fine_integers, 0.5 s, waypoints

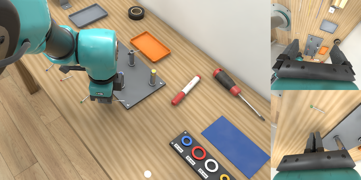R 610 -3 42, 0 0 -100, 68 73 1, 4. L 674 358 296, 0 1 -100, 99 16 0, 94. Camera 408 -373 645, 38 45 -81, 79 -61 2
61013,-274,4187,11532,29209,84,447,67374,35799,29563,-20261,-23932,-43,9400

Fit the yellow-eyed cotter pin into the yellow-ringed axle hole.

64082,-2770,6227,2804,31277,24,103,67367,35799,29564,-20259,-23932,-45,9400
